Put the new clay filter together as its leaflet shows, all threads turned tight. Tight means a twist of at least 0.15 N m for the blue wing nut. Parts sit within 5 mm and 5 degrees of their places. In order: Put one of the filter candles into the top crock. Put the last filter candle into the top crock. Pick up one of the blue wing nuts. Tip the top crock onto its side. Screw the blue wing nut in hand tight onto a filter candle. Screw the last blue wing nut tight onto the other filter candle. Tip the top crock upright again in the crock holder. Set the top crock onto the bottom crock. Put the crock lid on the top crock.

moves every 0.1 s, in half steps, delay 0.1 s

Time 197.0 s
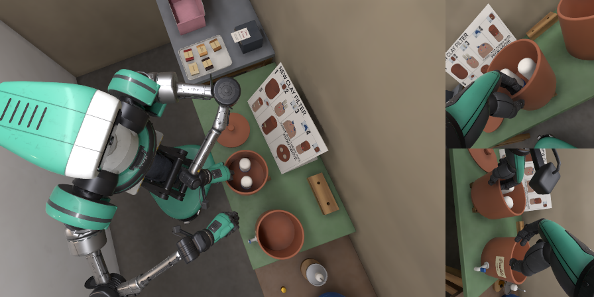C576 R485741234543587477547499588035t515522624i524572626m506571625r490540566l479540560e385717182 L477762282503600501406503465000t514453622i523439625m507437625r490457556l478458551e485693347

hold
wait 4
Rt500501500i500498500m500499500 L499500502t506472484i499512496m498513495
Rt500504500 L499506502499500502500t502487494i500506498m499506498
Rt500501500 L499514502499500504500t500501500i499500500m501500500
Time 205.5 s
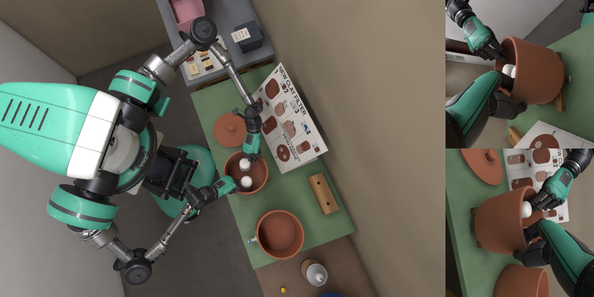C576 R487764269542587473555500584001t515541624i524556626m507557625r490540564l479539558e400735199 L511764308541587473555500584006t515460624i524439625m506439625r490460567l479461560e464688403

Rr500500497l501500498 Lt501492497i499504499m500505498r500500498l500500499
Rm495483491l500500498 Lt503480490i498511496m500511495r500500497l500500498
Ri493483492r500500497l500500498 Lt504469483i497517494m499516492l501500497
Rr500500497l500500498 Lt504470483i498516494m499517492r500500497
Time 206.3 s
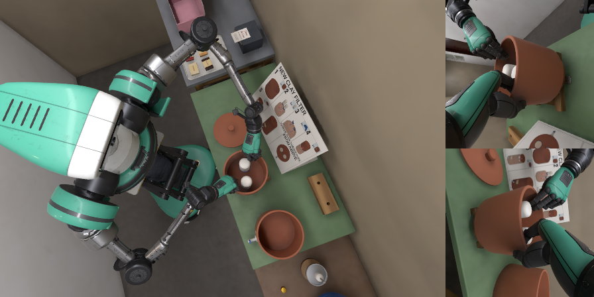C576 R487764269541587473555501584000t515541624i521555625m510556625r491540558l479540553e401735199 L511764308541587473555500584000t516456623i524440625m508441625r490460562l479460555e463688403

R498422496500498497500m495482490r499501499l500501499e519468492 L500422497500498497500
R499406494 L498404496498496499500r500499497l500499498
R506398487498496499500 L500398490
R509402479500496500500r500501499l500501499 L501404483500494500500
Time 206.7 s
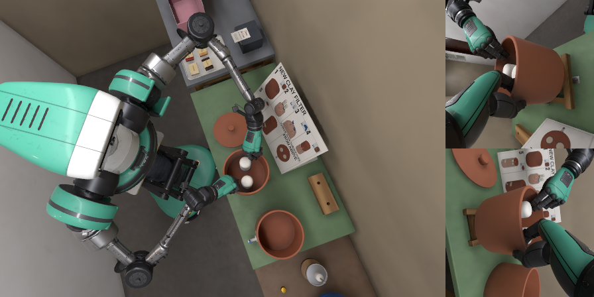C576 R488748268542587473554500584000t516541624i523555625m506556625r490541557l478541552e406728197 L512748308542587474554500584000t516456623i524440625m507441625r490460558l478460552e461684405

R517408467500494500500 L509410471500492500500r500499499l500499499
R524414458500492500500 L513412462500492500500
R529418449500492500500 L516418456500492500500e523466472
R531422447500492500500 L517422454498492499500t502471484r500499499e525462466
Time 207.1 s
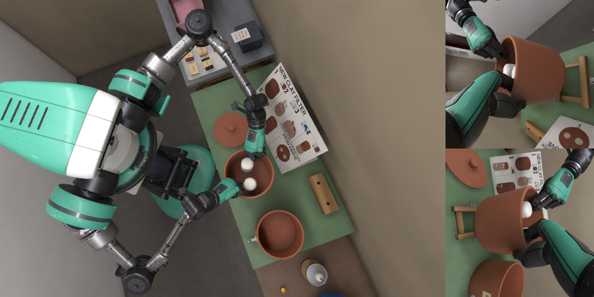C576 R491734263543587475550500587000t516540624i522555625m506556625r490542556l478542551e409722195 L514734303543587476550500587000t516456623i524441625m507441625r490459557l478459551e463681403

R524434455500494497500 L513434459498492499500e521468471
R517452467501494498500 L509450471498494499500e515476476
R506468484 L501470486
R500484497t504533482i498483492m499484491r500501499 L498484496
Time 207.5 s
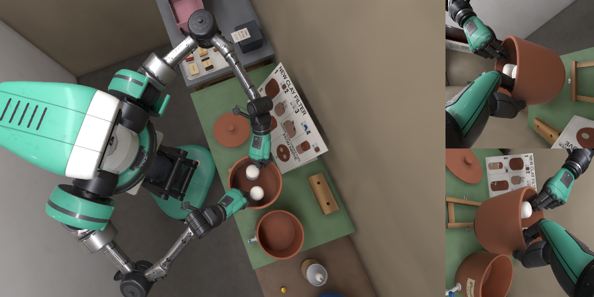C576 R497722253545587477545500589000t516540624i522555625m505556625r490542556l478542551e410716193 L518722295544587478546499589000t516456623i524441625m507441625r490458556l478459551e467674397

hold
hold
Rt500534482i492486494m495484491 L493492502
hold
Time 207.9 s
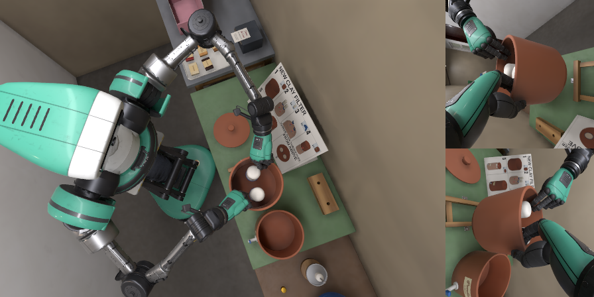C576 R498721253545587478545500589000t520539624i529554625m510555625r490543556l478542551e411716193 L518721294544587478545500589000t516456623i524441625m507441625r490458556l478459551e467674397

R494494501
R493494499i496484493 L493490499
L492490501
Lt502472484m498517491r499499499
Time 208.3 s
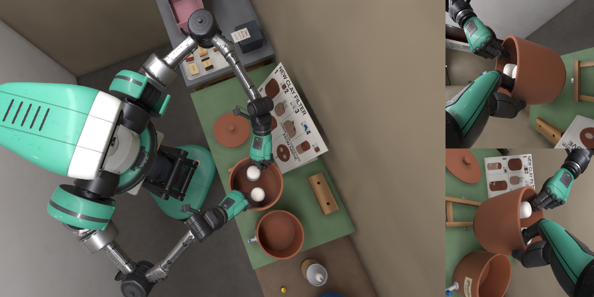C576 R498721253545587478545500589000t518540624i524555625m509555625r490543556l478542551e411716193 L518721294544587478545500589000t516456623i524441625m507441625r490458556l478459551e467674397

L495492503500498500500
L496492502
hold
R499492492497500500500 L499492494
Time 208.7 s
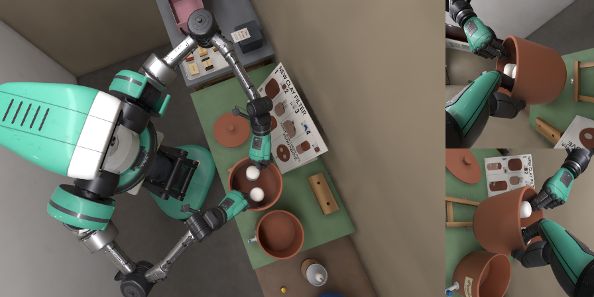C576 R497721253545587478545499589000t519540624i526554625m509555625r490543556l478542551e411716192 L518721294544587478545499589000t516456623i524441625m508441625r489457556l478459551e467674397

R509492476497498500500 L507492479498498499500
R520492457498496499500 L513492462498496499500
R530492442498494499500 L522492445498494499500
R535492433498494499500 L525492438497492497500
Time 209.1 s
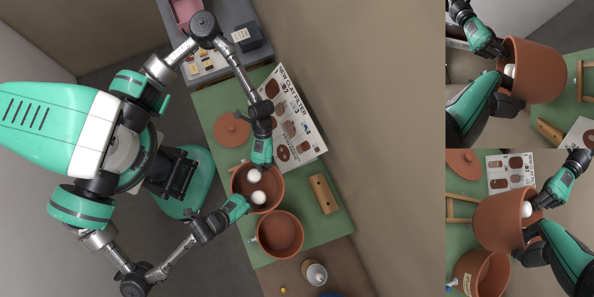C576 R500721249545587478544500590000t519540624i527554625m510555625r490543556l478542551e410715192 L520721290545587478544500590000t516456623i524441625m508441625r489457556l478459551e470673393

R537490430498492499500 L525494435497492497500
R536490431497492497500 L524494437497492497500
R535488433497492497500 L525490438497492497500e528484435
R534490434497494497500t500534481i494486493 L525490438497492497500e524486437
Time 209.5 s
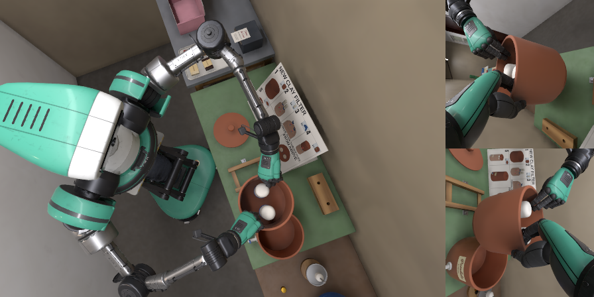C576 R509721233547586479538501592000t519540624i527554625m509555625r490543556l478542551e410713191 L526722276546586480539500592000t516456623i524441625m508441625r489457556l478459551e477670379

R535488433497494497500 L525490438497492497500e521490437
R535496433498494499500 L524498437497494497500e518496437
R536498434498494499500 L525500438497494497500e517500436
R534504437497494497500 L524506439497492497500t502472485i497514494m497517490e515502435
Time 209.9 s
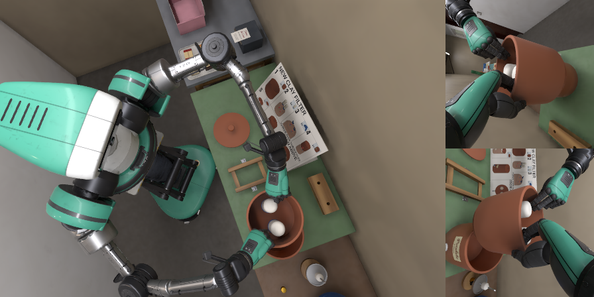C576 R517721219548585481534502594000t518540624i524555625m509555625r490543556l478542551e413710192 L532722263548586481534501594000t516456623i524441625m508441625r489457556l478459551e481669365

R533510439497494497500 L523514441497492497500e514510436
R527510445497494497500 L518514447495494496500e510508441
R520510460 L513512459497496497500
R512504476498498499500 L508504475
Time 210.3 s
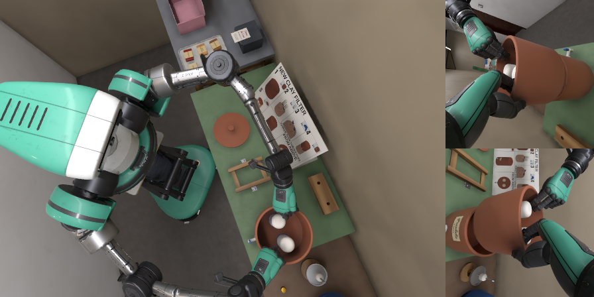C576 R524725208550585482530503595000t518540624i524555625m509555625r490543556l478542551e417708194 L537726252549585482530502595000t515456623i523441625m506441625r489457556l478459551e483671356

L502494491
hold
R492488506
R492490504t499534481 L493488502498498499500
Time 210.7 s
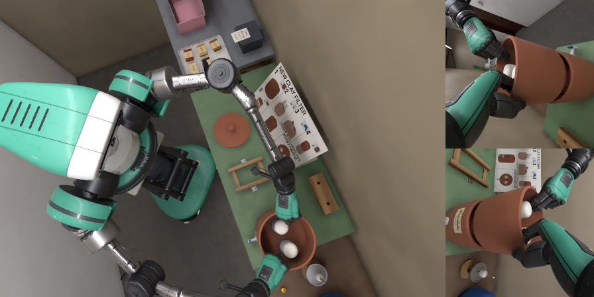C576 R526726204550585482529503596000t518540624i524555625m509555625r490543556l478542551e418707195 L539728249549585482530503595000t515456623i523441625m506442625r489457556l478459551e484672352

L494490501
hold
hold
hold
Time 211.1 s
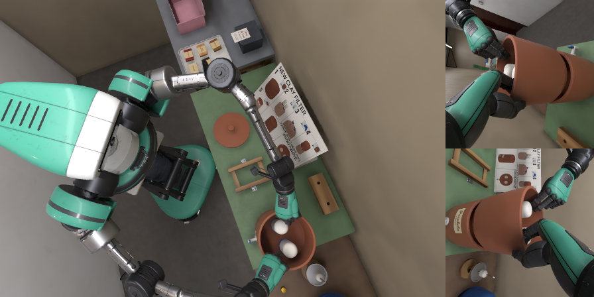C576 R526726204550585482529503596000t518540624i524555625m509555625r490543556l478542551e418707195 L539728249550585483529503596000t515456623i523441624m506441625r489457556l478459551e483672352

R493488505 L493488505
R495486506
R495486506 L495488503
hold
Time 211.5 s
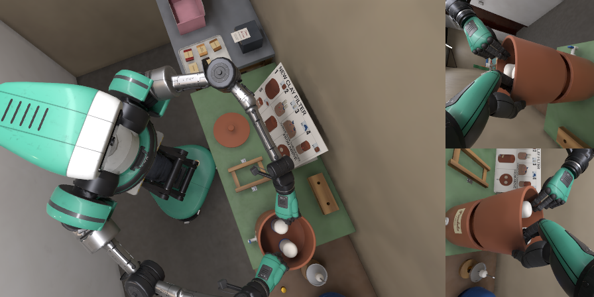C576 R526726204550585482529503596000t518540624i524555625m509555625r490543556l478542551e418707195 L539728249550585482529503596000t515457623i523441624m506442625r489457556l478459551e483672352

hold
R495490503 L493490502
hold
R495492503 L493492502
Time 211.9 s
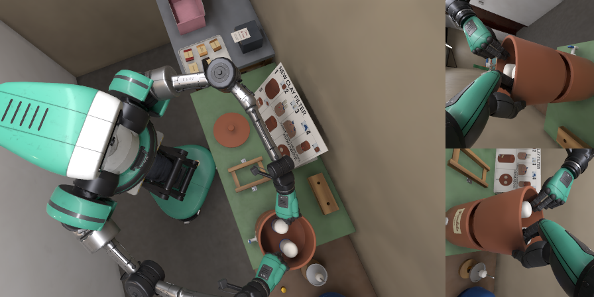C576 R526726204550585482529503596000t518540624i524555625m509555625r490543556l478542551e418707195 L539728249550585482529503596000t515457623i523441624m506442625r489457556l478459551e483672352

R495496503 L494496501
R496502502i497487494 L494500501501500498500
R496502502503498500500 L494500501t502472485
R496502502 L493500502
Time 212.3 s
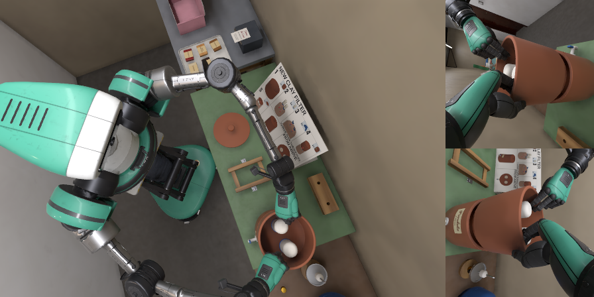C576 R526727204550585482529503596000t518540624i524555625m509555625r490543556l478542551e418707195 L539729249550585483529502596000t515457623i523441624m506442625r489457556l478459551e484672352

R495502503 L493500502500498500500
R495502503 L493502502
R495502503 L493502502
R495502503 L493502502
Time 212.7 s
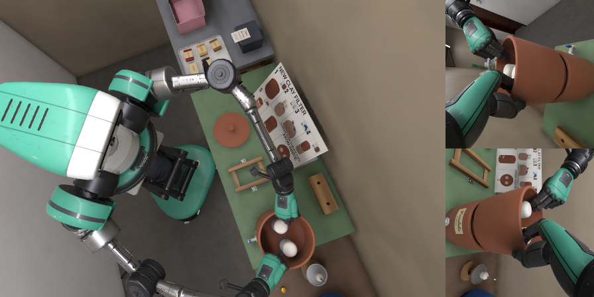C576 R526730204550585483528502596000t518540624i525555625m509555625r490543556l478542551e418709196 L539731249550585484528502596000t515457623i523441624m506442625r489457556l478459551e484673351

R493504505 L495502503
R493502505 L496502502
R495500503 L496502502
R496500502 L493502502
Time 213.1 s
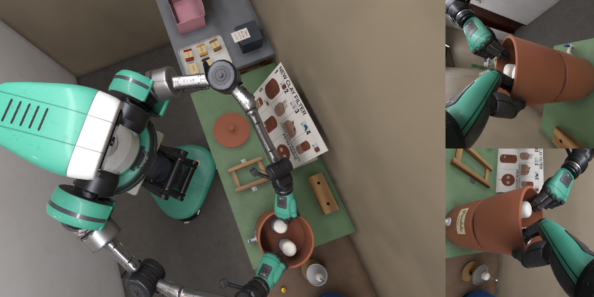C576 R526732204550585483528502596000t518540624i525555625m509555625r490543556l478542551e418710196 L539733249550585484528502596000t515457623i523441624m506442625r489457556l478459551e484674351

R495502503t498534481i497488495m496483491 L493502502
R495502503 L493502502
R495502503m497484491 L494502501
R495502503t501534481m501486493 L493502502
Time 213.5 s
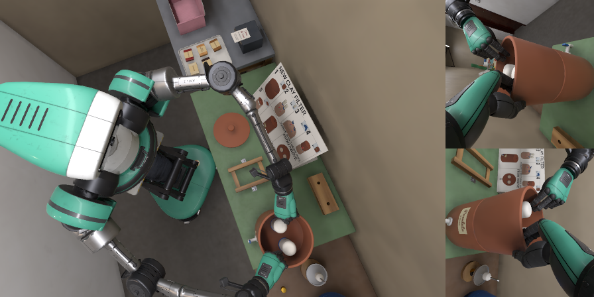C576 R526734204550585483528502596000t515540624i525555625m504555625r490543556l478542551e418711196 L539735249550585484528502596000t515457623i523441624m506442625r489457556l478459551e484675351

R493502505 L493504502
R493504505m499485492 L495506503
R496490502m502486493 L496490502
L496490502
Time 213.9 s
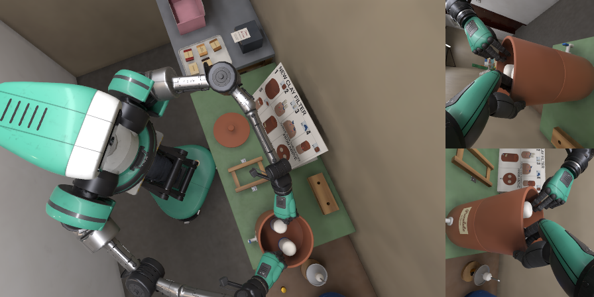C576 R526735204551585483529502596000t515540624i525555625m508555625r490543556l478542551e417711196 L539736249550585483528502596000t514457623i522441624m506442624r489457556l478459551e484676351

Rm495483490 Lt502473485
R495492503
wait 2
R497498503t500524489i497492497m496488494 L496498502t501481492i499509497m500511495
Rt500506498i499498499m499497499 Lt500495499i500502500m500503499
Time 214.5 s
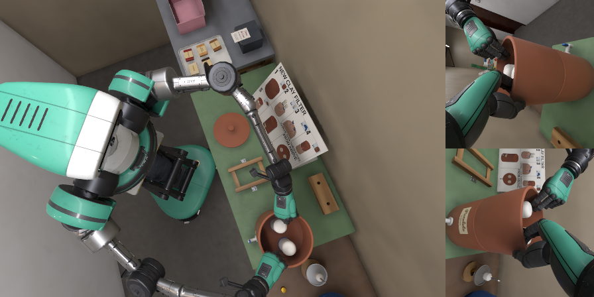C576 R526735204550585484528502596000t516540624i525555625m509555625r490543556l478542551e418711196 L539736249550585484528502596000t515457623i522441624m506442624r489457556l478459551e484676351

Rt500499500i500501500m501501500 Lt500501500i500499500m500499500
Rt500499500i501502500m502501500 Lt500501500i500499500m499499500
R496498502t500499500i501502500m501502500 Lt500501499i500498499m500498499
Rt500499500i500503500m501503500 Lt500501500i500497500m500498500
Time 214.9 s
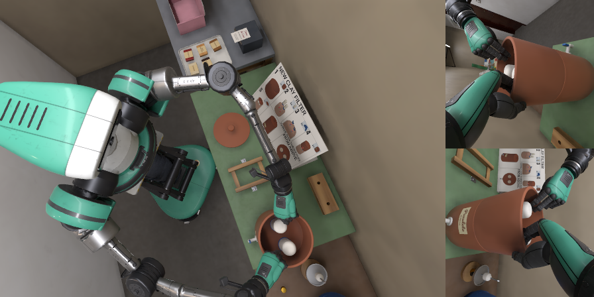C576 R526735204551585483528502596005t516537625i525556625m509556625r490543556l478542551e418711196 L538736249550585483528502596004t514459624i523440625m506440625r489457556l478459551e484676351

R497500500t500494499i500507500m500507499r500499502l500499501 Lt500510500i500493500m500493500r500501502l500500502
Rt500487499i499512500m499511499r500498506l501497503 Lt500516501i500489501m500490501r501503503l501503503
Rt500483499i499516500m499515500r500499504l500499504 Li501492500m500493500r500502506l501502505
Rt499483500i499517500m498517500r500499503l500499503 Li501497500m501497500r500501504l500501503
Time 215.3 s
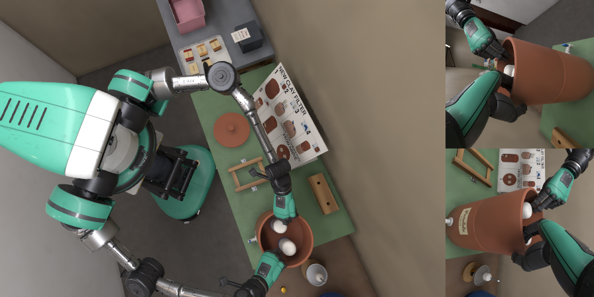C576 R526735204550585483528502596023t516528624i525566625m509566625r490541559l478540553e418711196 L538736249550585484528502596024t514471624i523431625m506432625r490459558l478460553e484676351

Rt499488500r500499505l500501504 Lt501503500i501498501l500500502
Ri499506500m498507500l501499505 Lr500500502l501500502
Rr500500504 Li501498501l501500502
Lr500500502
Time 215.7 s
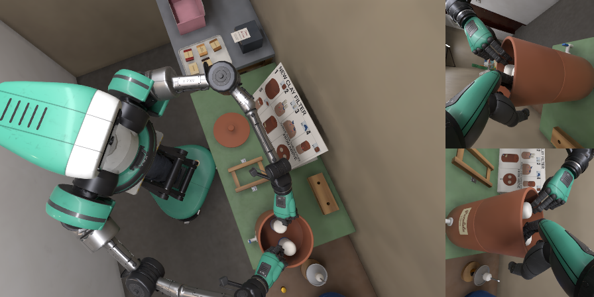C576 R526735204550585483528502596051t515514624i524580625m507580625r490540564l478540557e418711196 L538736249550585484528502596030t515476624i523430625m506431625r490460562l478461556e484676351

Rr500500501 Li501498500r500500502l500500502
Lr500500502
Li501497500r500500502
hold
Lr500500501
hold
R498492499 L498492499i500496500
R498474499502502501500 L498476499
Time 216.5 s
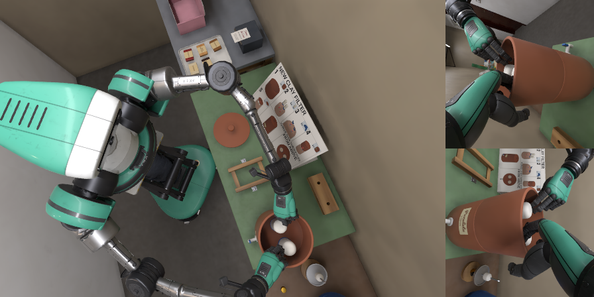C576 R526735204550585483528502596052t515513624i524580625m506581625r490540566l479539559e418711196 L538736249550585484528502596030t515476624i524430625m507431625r490460566l478461559e484676351

R499452502 L498454499
R498434506503502503500 L499434504i500500501
R494426513503502503500 L501428514500502500500i500503500e494470513
R487434531506504505500 L503434537500506500500
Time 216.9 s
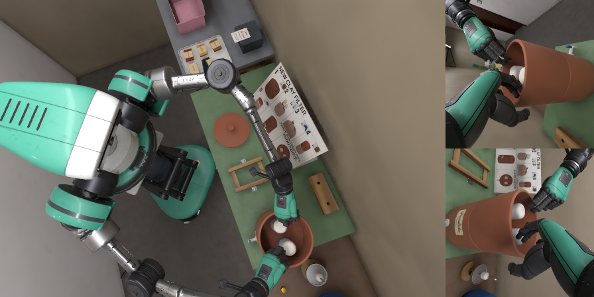C576 R525725205549586484530501596052t515513624i524580625m506581625r490540566l479539559e419706196 L538726249550585483529502596032t515476624i524427626m507431625r490460566l478461559e483671353

R477450553507504504500 L504448561501508498500
R466472576511506506500 L507470586500512497500i500501500
R459482593511508506500 L508480600500514497500
R456490604511508509500e491516495 L510492607500516497500e484520583
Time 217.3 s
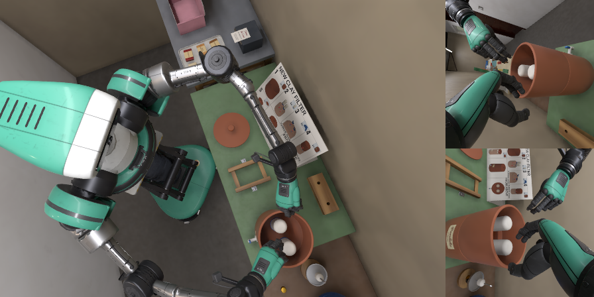C576 R520716217546588487533496594052t515513624i524580625m506581625r490540566l479539559e417707195 L539717262550584480535501594031t515476624i524430625m507431625r490460566l478461559e482672366

R455494608512506507500e490522497 L508496603500514497500e480516574
R453494607514506509500 L509502599501514498500e480518569
R453498607514506509500 L508504597501514498500e477522562
R456504606512508507500 L509504596501514498500e476520558
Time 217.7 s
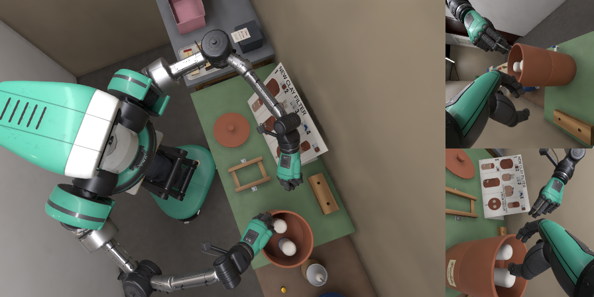C576 R512715236541591491538492592052t515513624i524580625m506581625r490540566l479539559e416710195 L541716280550583475543501590031t515476624i524430625m507431625r490460566l478461559e479674378

R459512606512506507500 L511504597500514497500
R461528603512506507500 L508508597501514498500
R468534601512506507500 L507504592500514497500
R471546601511506506500 L507504573501510498500
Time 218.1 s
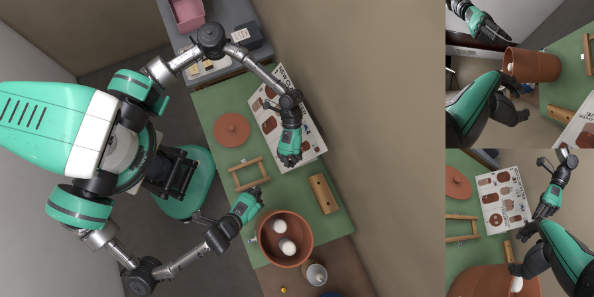C576 R504718257536593497543487589052t515513624i524580625m506581625r490540566l479539559e416715197 L543717298549582470552500585031t515476624i524430625m507431625r490460566l478461559e474679389

R474554598511506506500 L505504551500506500500
R472560596511506506500 L502500525
R473560595511506506500 L500500510500502500500
R474560598511506506500 L500498500
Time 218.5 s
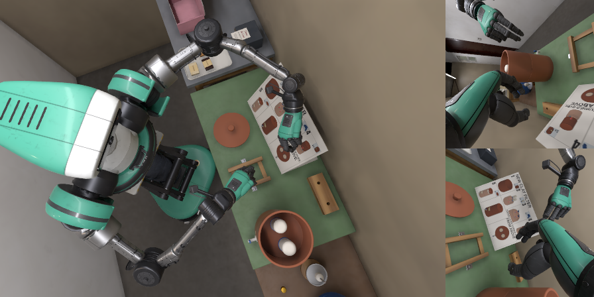C576 R499728277532595502547482586052t515513624i524580625m506581625r490540566l479539559e418722203 L544718310548582467556500583031t515476624i524430625m507431625r490460566l478461559e471681393

R475560596511506506500
R474560598511506506500
R474560598509506505500
R474560598509506505500
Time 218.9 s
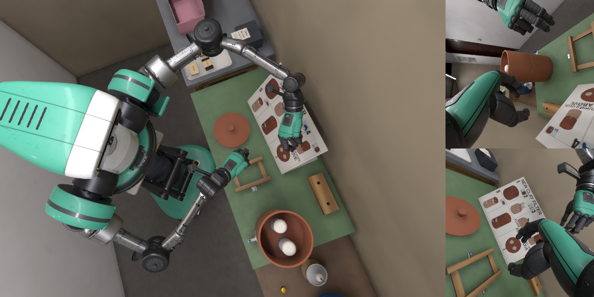C576 R493742299527596508552478582052t515513624i524580625m506581625r490540566l479539559e419732215 L544718310548582467557500582031t515476624i524430625m507431625r490460566l478461559e471681393

R475560596509506505500
R475560596511506506500
R474560598511506506500
R474560598511506506500
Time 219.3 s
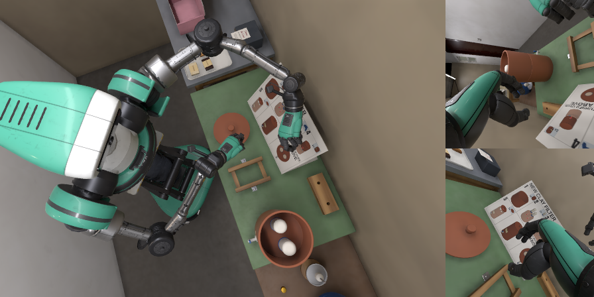C576 R488753316524596512556476579052t515513624i524580625m506581625r490540566l479539559e419737225 L544718310548582467557500582031t515476624i524430625m507431625r490460566l478461559e471681393

R475562596509506505500
R477564590509506505500e490524559
R481566580509506505500e502508541 Le500492500
R483568564507504504500e512494526
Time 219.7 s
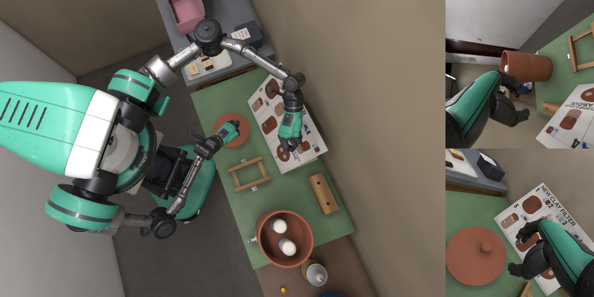C576 R483767338520596518561473575052t515513624i524580625m506581625r490540566l479539559e418744240 L544718310548582467557500582031t515476624i524430625m507431625r490460566l478461559e471681393

R489566551506504502500e516488518
R492556535504502501500e514486511
R497540523504502501500e512490507
R498520509e507494501
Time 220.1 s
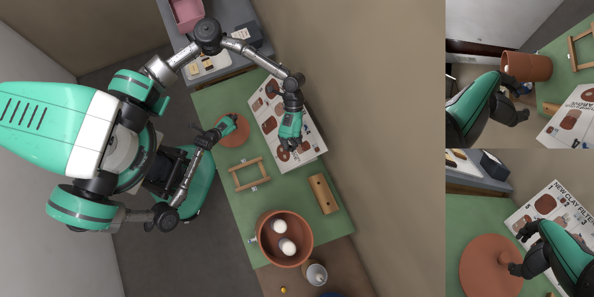C576 R481779348519596521563472572052t515513624i524580625m506581625r490540566l479539559e421741243 L544718310547582467557500582031t515476624i524430625m507431625r490460566l478461559e471680393

hold
hold
hold
hold
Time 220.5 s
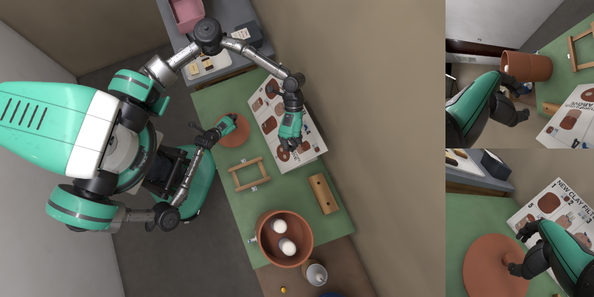C576 R481780348519596522563471572052t515513624i524580625m506581625r490540566l479539559e421741243 L544718310547582467557500582031t515476624i524430625m507431625r490460566l478461559e471680393

hold
R500500500
R504502498 L501502498
R504504498 L503504497
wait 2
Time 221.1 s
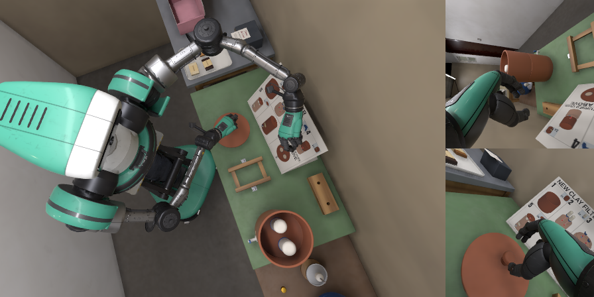C576 R481781348519596521563471572052t515513624i524580625m506581625r490540566l479539559e421741243 L544718309547582467557500582031t515476624i524430625m507431625r490460566l478461559e471680393

hold
R501512498t500503500i500498500m500498500
R503526500t500505500i500495500m500495500
R504544498
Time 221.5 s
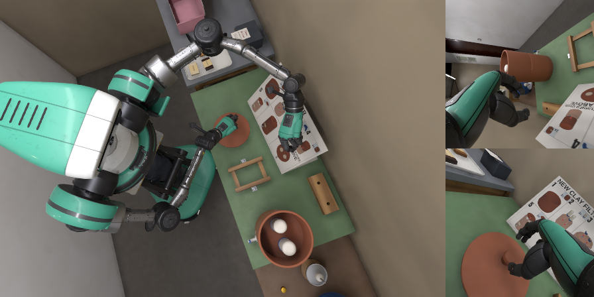C576 R481782348519596522563471572050t515514624i524579625m506580625r490540566l479539559e421741243 L544718309548582467557500582031t515476624i524430625m507431625r490460566l478461559e471680393

R506550499t500504500i500495500m500495500
R507546498t500504500i500496500m500496500
R503532500501500498500i500496500m500496500
R503518500t500503500i500496500m500496500
